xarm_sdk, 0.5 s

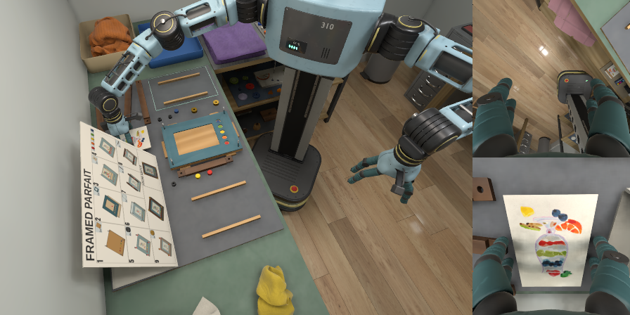R 517 -540 811, 0 0 -100, 71 71 0, 112, tips 19 -70 129, 19 70 129, -19 70 129, -19 -70 129. L 447 310 1020, 0 0 -100, 0 -100 0, 112, tips 19 66 131, 19 -66 131, -19 -66 131, -19 66 131. Base. Camera 888 107 1636, -49 -23 -84, -42 91 -1
right.set_servo_cartesian([516.7, -539.9, 810.8, -179.9, -0.1, 135.0])
right.set_gripper_position(850)
right.move_thumb(18.8, -70.1, 128.9)
right.move_index(18.6, 69.8, 129.2)
right.move_middle(-18.6, 70.0, 129.2)
right.move_ring(-18.6, -69.8, 128.8)
left.set_servo_cartesian([446.9, 309.7, 1020.2, 180.0, 0.1, 0.0])
left.set_gripper_position(850)
left.move_thumb(18.6, 66.1, 131.0)
left.move_index(18.6, -66.1, 131.0)
left.move_middle(-18.6, -66.1, 131.0)
left.move_ring(-18.6, 66.1, 131.0)
base.move(0.0, 0.0, 0.0)

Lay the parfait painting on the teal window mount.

right.set_servo_cartesian([516.7, -540.0, 808.2, -179.9, 0.0, 134.9])
right.move_thumb(18.8, -65.1, 130.9)
right.move_index(18.6, 63.8, 131.2)
right.move_middle(-18.6, 63.0, 131.2)
right.move_ring(-18.6, -59.8, 130.8)
left.set_servo_cartesian([446.7, 309.7, 1020.3, 179.9, 0.1, 0.0])
